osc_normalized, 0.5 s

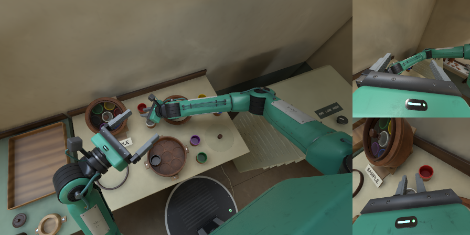R 678 56 97, 57 53 -63, 68 -73 0, 24. L 468 109 443, 29 -96 -7, -95 -29 13, 110. Camera 279 116 871, 34 -23 -91, -50 -86 3

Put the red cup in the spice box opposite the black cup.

[0.190, -0.052, -0.039, -0.001, -0.003, -0.025, 0.57, 0.000, 0.000, 0.000, 0.000, 0.000, 0.000, -1.00]
